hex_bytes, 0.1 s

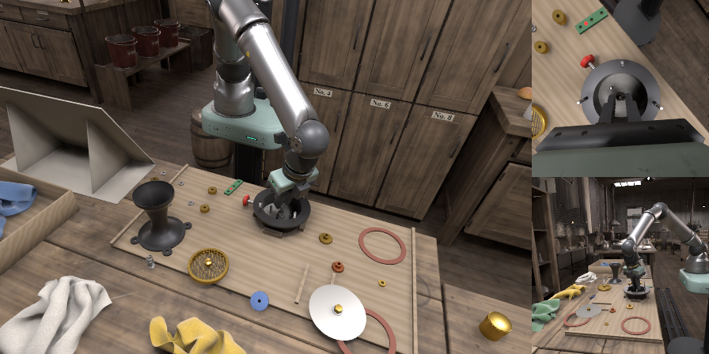R 76 541 583, -14 97 21, 83 0 55, 18. Camera 610, 4 62 78, 100 -6 0

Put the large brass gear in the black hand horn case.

78484B73781C7C5745D6F
